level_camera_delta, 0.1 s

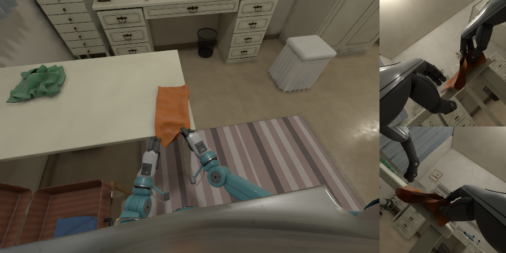R -17 592 326, -39 62 69, -30 -79 54, 0, tips 23 65 116, 21 75 125, 5 38 120. L -130 597 271, 9 54 83, -6 84 -54, 51, tips 15 -14 125, 21 -79 125, 4 -80 125. Base. Head -10 58. Camera 1378, 0 85 53, 100 0 0

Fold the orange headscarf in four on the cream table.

R500500500t497514490i499480495m500498499 L506504497501497500498t500497500i500502500m500500500 E500500
